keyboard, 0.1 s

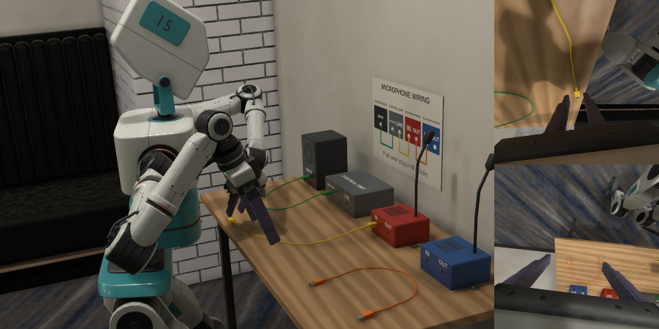R -5 557 1273, 33 94 10, -27 0 96, 128. L -97 776 1915, -31 82 48, -84 0 -55, 34. Base. Camera 1609, -2 31 95, 100 7 0

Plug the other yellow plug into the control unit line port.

L> a4 f11 w5 x6
